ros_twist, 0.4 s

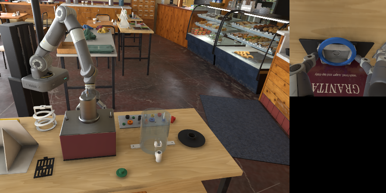R 563 -186 60, 20 -34 -92, 86 50 1, 114, tips 0 -73 175, 30 117 163, 0 65 177, -30 115 165. Base. Camera 1174 -1109 787, -26 85 -47, 95 32 6

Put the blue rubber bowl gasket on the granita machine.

twist: {linear: {x: -0.006, y: 0.004, z: -0.010}, angular: {x: -0.48, y: -0.28, z: 0.01}}
gripper: {position: 0.137}
thumb: {thumb_x: 0.000, thumb_y: -0.017, thumb_z: 0.000}
index: {index_x: 0.000, index_y: 0.012, index_z: -0.012}
middle: {middle_x: 0.000, middle_y: 0.034, middle_z: 0.000}
ring: {ring_x: 0.000, ring_y: 0.022, ring_z: -0.017}
cmd_vel: {linear: {x: 0.000, y: 0.000}, angular: {z: 0.000}}
